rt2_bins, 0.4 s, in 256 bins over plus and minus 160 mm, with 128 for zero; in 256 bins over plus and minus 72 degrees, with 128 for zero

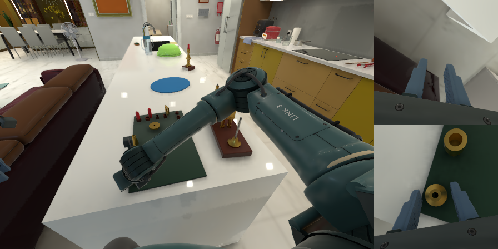R 441 26 34, 47 17 -87, 34 -94 1, 44. L 530 361 121, 0 1 -100, -97 -25 0, 27. Base. Head -22 38. Camera 109 -32 486, 73 -29 -62, -37 -93 0

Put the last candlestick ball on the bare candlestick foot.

0 128 128 123 128 128 128 154 128 128 128 128 128 128 193 128 128 128 128 128
